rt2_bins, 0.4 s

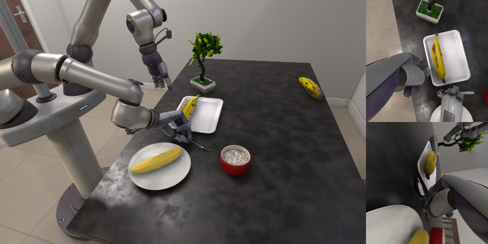R 684 166 20, 60 22 -77, -21 97 11, 0, tips 18 45 135, 23 57 137, 6 53 135, -11 27 71. L 543 232 144, 58 -41 -70, 40 -61 69, 0, tips 36 -86 104, 29 -124 133, 5 -27 83, -11 -25 77. Camera 1052 -283 523, -52 61 -59, 79 61 -6

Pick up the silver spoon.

0 121 126 158 129 126 130 255 127 128 129 128 127 128 128 127 128 128 128 128 128 128 128 128 128 128 255 128 128 128 128 128 128 128 128 128 128 128 128
